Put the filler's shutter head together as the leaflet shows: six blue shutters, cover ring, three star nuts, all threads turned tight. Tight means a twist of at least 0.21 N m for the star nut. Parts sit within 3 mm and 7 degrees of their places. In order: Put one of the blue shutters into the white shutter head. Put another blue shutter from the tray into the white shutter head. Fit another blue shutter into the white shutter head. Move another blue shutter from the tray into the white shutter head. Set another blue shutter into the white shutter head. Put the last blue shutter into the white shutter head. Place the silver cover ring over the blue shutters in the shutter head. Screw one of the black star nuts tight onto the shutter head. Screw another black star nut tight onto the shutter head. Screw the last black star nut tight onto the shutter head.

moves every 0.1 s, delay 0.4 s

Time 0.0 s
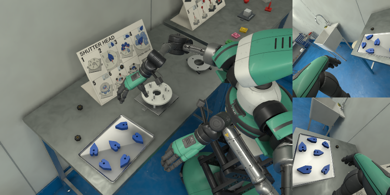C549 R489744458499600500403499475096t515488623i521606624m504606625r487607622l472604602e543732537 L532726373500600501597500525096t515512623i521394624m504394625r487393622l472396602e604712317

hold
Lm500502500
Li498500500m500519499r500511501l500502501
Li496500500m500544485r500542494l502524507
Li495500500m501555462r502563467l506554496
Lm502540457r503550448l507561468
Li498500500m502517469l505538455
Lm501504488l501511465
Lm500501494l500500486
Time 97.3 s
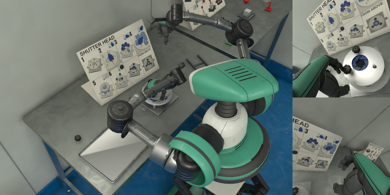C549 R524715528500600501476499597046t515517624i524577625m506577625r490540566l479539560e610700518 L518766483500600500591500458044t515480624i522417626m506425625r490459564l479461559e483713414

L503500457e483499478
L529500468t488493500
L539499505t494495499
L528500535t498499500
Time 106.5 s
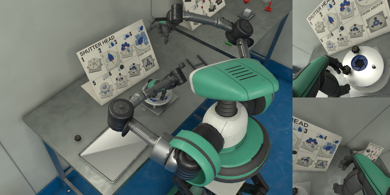C549 R524715528500600501476499597046t515517624i524577625m506577625r490540566l479539560e610700518 L518767482499600500591501459044t518480624i521417626m506426626r490460566l479461560e483712414

L497499472i500499500
L517500491t487498500i500499500
L520500499t480501501
L509499500t483499499
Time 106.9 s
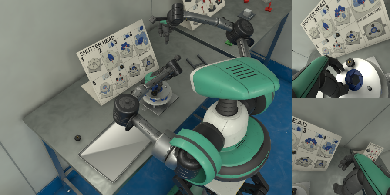C549 R526716530499600500476500597046t515517624i524577625m506577625r490540566l479539560e610700518 L510767491500600500590500457041t525482625i523427625m506426625r490460566l479461560e479712409

Lt494500500
Lt499500500
hold
hold
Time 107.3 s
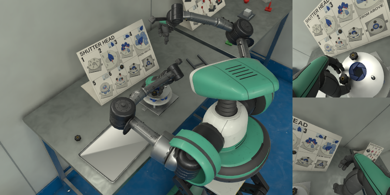C549 R525716529500600500476500597046t515517624i524577625m506577625r490540566l479539560e610700518 L514767486500600500590500457039t518481624i524426625m506426625r490460566l479461560e481713411

L501499500
L501499501
hold
hold
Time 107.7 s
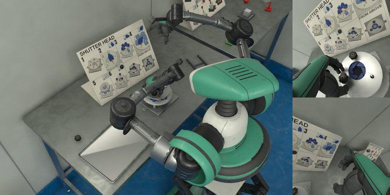C549 R525716529500600500476500597046t515517624i524577625m506577625r490540566l479539560e610700518 L514767486500600500590500457039t515480624i524426625m506426625r490460566l479461560e481713411

hold
L501500499500508500500t500497500i500503500m500503500
L502500499500516500500t500492500i500508500m500509500
L501499499500519500500t500488500i500512500m500512500e490496486
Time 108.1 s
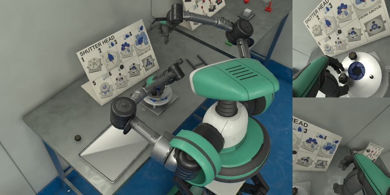C549 R525716529500600500476500597046t515517624i524577625m506577625r490540566l479539560e610700518 L515767487500600500590500457039t515480624i524426625m506426625r490460566l479461560e481713412

L500499499500519500500t500497500i500502500m500502500
L500500499500519500500t501489497i499504498m500504497r500500498l500499498
L500500499500519500500t502477492i498509497m500510495r500500497l501500497
L500499500500517500500t503470488i498514495m500514493r500500497l501500497
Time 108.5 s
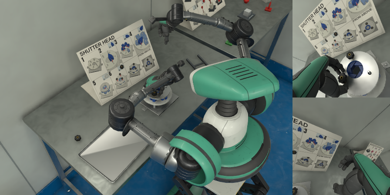C549 R525716529500600500476500597046t515517624i524577625m506577625r490540566l479539560e610700518 L515767487500600500581500442025t515474624i524434626m506433626r490460566l479461560e479712408

L499499500500516500500t502476490i499511496m500512495r500500497l501499497
L499499500500516500500t500483494i499508497m500508497r500500497l501499498
L500499500500517500500t498480493i499509497m499509497r500500497l500500498e493500487
L500499501500518500500t497477491i499511496m499509496r500500497l500500498
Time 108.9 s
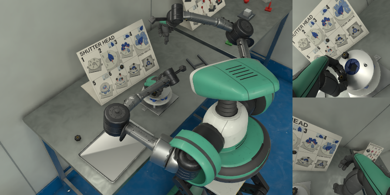C549 R525716529500600500476500597046t515517624i524577625m506577625r490540566l479539560e610700518 L515768486500600500563500422020t517470623i523435625m506435624r490460563l479461557e475712403

L500499500500519500500t497474489i499513496m500510495l500500498
L499499500501518499500t496474489m501510496r500499497l500499498
L500499500501517499500t494472489i498516496m501512496l500499498
L500499500500514500500t492472489i498516495
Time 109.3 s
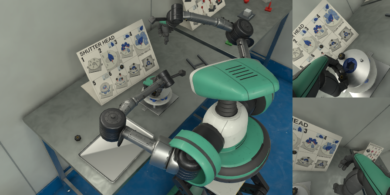C549 R525716529500600500476500597046t515517624i524577625m506577625r490540566l479539560e610700518 L515768486500600499542500409019t520470623i523435624m505437624r490460560l479460554e472713397

L501499501500510500500t490472489i498517495r499499499l500499499
L501499501500507500500t488474490i498516495m500509496
L501500500500500500500t487476490i498514495m500508496r500498499
hold
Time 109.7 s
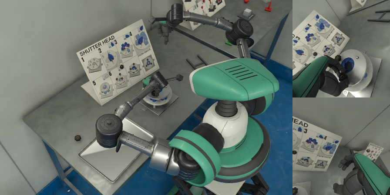C549 R525716529500600500476500597046t515517624i524577625m506577625r490540566l479539560e610700518 L515767486500600500521500402017t524468623i524435625m506438624r490459557l478459552e469714393

Lt486475490m501508497
Lt485476490
hold
Lt487479492i499512497m500507497
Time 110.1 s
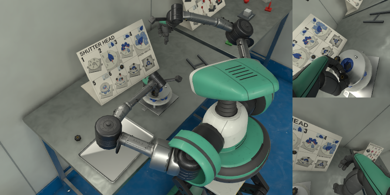C549 R525716529500600500476500597046t515517624i524577625m506577625r490540566l479539560e610700518 L515767486500600500519500402017t523469623i523435625m505438624r490457556l478458551e469715392

L500499500t495491498i500505499m500503499
Lt501500500i500499500m500499500
L500498500t501501500
L501497500t500501500i500499500m500498500
L501490500500500500500t499502500i500498500m500498500
L499481499t499504500i500496500m500495500
L488478493t496512500i500490500m501488500r500503503l500502504
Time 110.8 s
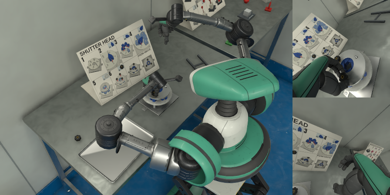C549 R525716529500600500476500597046t515517624i524577625m506577625r490540566l479539560e610700518 L515767486500600500519500402021t522471624i523434625m505437625r490457556l478458551e469715392

L473482485t495515500i500486500m501485500r500502506l500501503
L459492477500499500500t495511500i500490500r500501504l501502506e489498461
L451501471i500496500r500500503e490502455
L448507469499499500500t498502500m500498500r500500502l501501504e491507450
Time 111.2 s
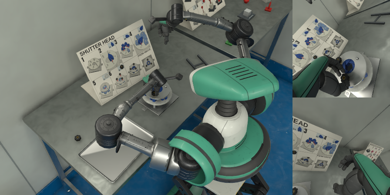C549 R525716529500600500476500597046t515517624i524577625m506577625r490540566l479539560e610700518 L514762486500600500519500402028t522474624i523430625m505433625r490457556l478458551e469712390

L448510469499499500500l500500502e495510453
L447510470r500500502e499507456
L447510469500499500500r500500502l500500501
L448510469500498500500
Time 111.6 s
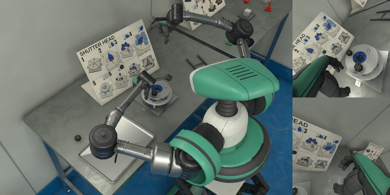C549 R525716529500600500476500597046t515517624i524577625m506577625r490540566l479539560e610700518 L497760476500600500520501402053t516487624i523419625m506419625r490459562l479461557e464713373

L448510469r500500502
L448510470499499500500
L448509470499499500500
L448509469
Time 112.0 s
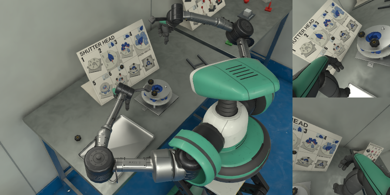C549 R525716529500600500476500597046t515517624i524577625m506577625r490540566l479539560e610700518 L475764464500600501521501402054t515488624i523419625m506419625r490460564l479461559e465717355

L448509469500499501500
L448510469500498500500e505501485
L449510470
L455511474
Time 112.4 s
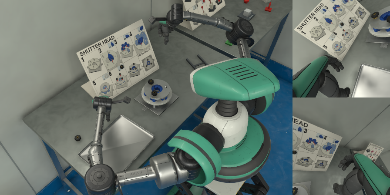C549 R525716529500600500476500597046t515517624i524577625m506577625r490540566l479539560e610700518 L453768452500600500523500403054t515488624i523419625m506419625r491460566l479461559e467720343

L463513478499499501500
L476515486
L488515493
L496511497
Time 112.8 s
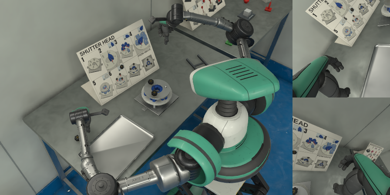C549 R525716529500600500476500597046t515517624i524577625m506577625r490540566l479539560e610700518 L432772440501600500524500403054t515488624i523419625m506419625r491460566l479461559e468721339

hold
hold
hold
hold
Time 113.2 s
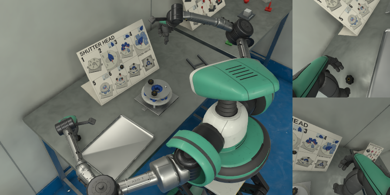C549 R525716529500600500476500597046t515517624i524577625m506577625r490540566l479539560e610700518 L423778435500600500525500403054t515488624i523419625m506419625r491460566l479461559e468723339

hold
hold
L499499499
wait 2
L501500500
Lt500498500i500502500m500501500
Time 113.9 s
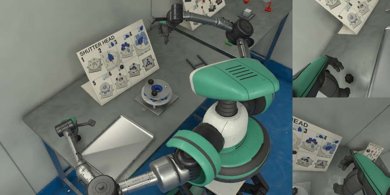C549 R525716529500600500476500597046t515517624i524577625m506577625r490540566l479539560e610700518 L422778435500600500525500403054t515488624i523419625m506419625r491460566l479461559e468723339

L503505502500499500500t500492500i500507500m500507500
L507511503501498499500t500488500i500512500m500512500
L507516503t500489500i500512500m500512500
L503516501500499500500t500490500i500512500m500512500
L501513501t499490500i500505500m500505500
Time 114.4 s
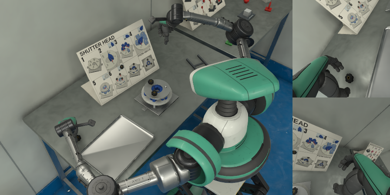C549 R525716529500600500476500597046t515517624i524577625m506577625r490540566l479539560e610700518 L423779435500600500526500403049t515486624i523422625m506421625r491460566l479461559e468723339

L500508500t499497500i500505500m500505500
Lt500499499i500502499m500501499
Lt501495498i500505499m500504499r500500499l500500499
Lt502488496i499506498m500505498r500500497l501500497
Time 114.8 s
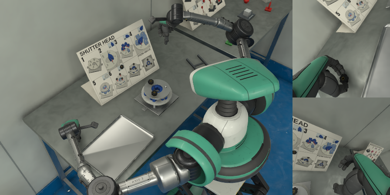C549 R525716529500600500476500597046t515517624i524577625m506577625r490540566l479539560e610700518 L424786436500600500527500404022t515472625i523436626m506434625r491460566l479461559e468725339

Lt502486496m500506498
Lt502486497i499507498m500507498r499500497l501499497
Lr499500497l500500497
hold
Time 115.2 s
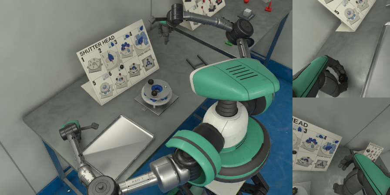C549 R525716529500600500476500597046t515517624i524577625m506577625r490540566l479539560e610700518 L424786436500600500527500404021t515473624i524437625m506436625r491460564l479461558e468725339

Lr500499497l500500498
hold
L500492500r500499497l500499498
L501482500
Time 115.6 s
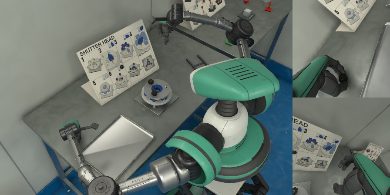C549 R525716529500600500476500597046t515517624i524577625m506577625r490540566l479539560e610700518 L424786436500600500527500404020t515472624i524438625m506437625r490460560l479461554e468725339

L510472506
L522467514500501500500r500499498l500499499e499488501
L536472523500502500500
L546479530500503500500
L552486533500503499500
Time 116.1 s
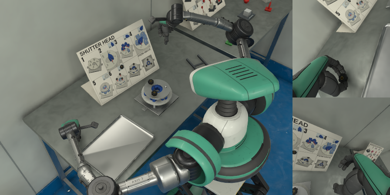C549 R525716529500600500476500597046t515517624i524577625m506577625r490540566l479539560e610700518 L425782436500600500527500404020t515472624i524438625m506436625r490459557l478460552e469724338

L553487534500503500500
L554488534501503500500e494493521
L554487534501503500500e493492527
L554487534500503499500e493493530
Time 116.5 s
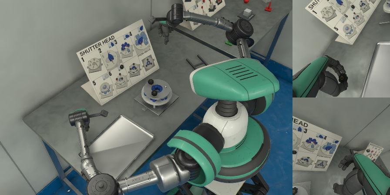C549 R525716529500600500476500597046t515517624i524577625m506577625r490540566l479539560e610700518 L441771446500600500524500403020t515472624i524438625m506436625r490458556l478459551e467720342

L554489534500504499500e494494535
L553486534e496492537
L554488533501503500500e498492540
L555488533500503500500e501491545
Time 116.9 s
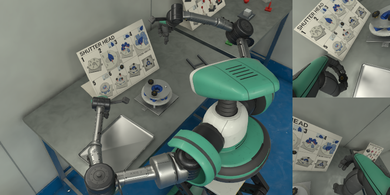C549 R525716529500600500476500597046t515517624i524577625m506577625r490540566l479539560e610700518 L463766459500600500520500402020t516472624i524438625m506436625r490458556l478459551e465718352

L554489534500503500500e504490547
L554491534501503500500e508491549
L554494534501503500500e511493549
L555496534501503500500e516493551
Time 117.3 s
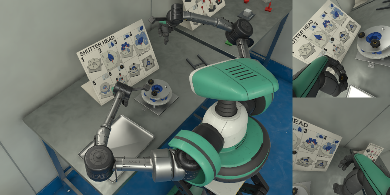C549 R525716529500600500476500597046t515517624i524577625m506577625r490540566l479539560e610700518 L486762473500600501516500401020t516472624i524438625m506436625r490458556l478459551e464714369

L555499533500503500500
L549501529500503500500
L540503524
L528506517501502499500
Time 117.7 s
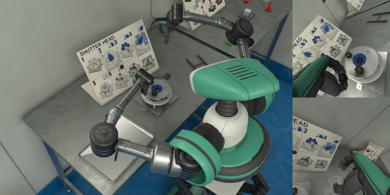C549 R525716529500600500476500597046t515517624i524577625m506577625r490540566l479539560e610700518 L508758486500600500512500401020t516472624i524438625m506436625r490458556l478459551e469711390

L518508511
L508507505
hold
hold
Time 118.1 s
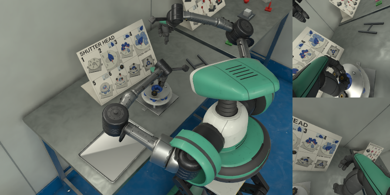C549 R525716529500600500476500597046t515517624i524577625m506577625r490540566l479539560e610700518 L527759498500600500508500400020t516472624i524438625m506436625r490458556l478459551e477711406

hold
hold
hold
Lt503487496r500499500l500499499
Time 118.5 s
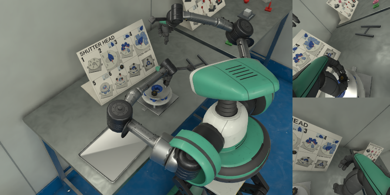C549 R525716529500600500476500597046t515517624i524577625m506577625r490540566l479539560e610700518 L530762500501600500507500400020t516472624i524438625m506436625r490458556l478459551e478712408

L500500499
L500500499500500501500
hold
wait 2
L500501501
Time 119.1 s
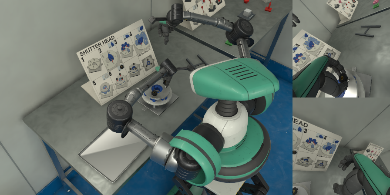C549 R525716529500600500476500597046t515517624i524577625m506577625r490540566l479539560e610700518 L530762499501600500507500400020t517472624i524437625m506437625r490457556l478458551e478712408

L500503502
L500505502t500487496e500499500
L500505501
L500505500
L500505499
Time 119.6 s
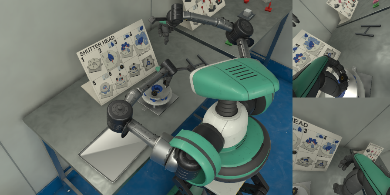C549 R525716529500600500476500597046t515517624i524577625m506577625r490540566l479539560e610700518 L530762500500600500507500400020t517472624i524437625m506437625r490457556l478458550e478712408

L500506499
L500506500
L500506500
hold
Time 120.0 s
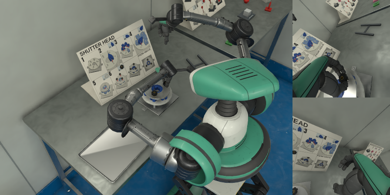C549 R525716529500600500476500597046t515517624i524577625m506577625r490540566l479539560e610700518 L530765500500600500507500400020t516472624i524438625m506437625r490457556l478458550e478713408

L500500500
hold
hold
hold
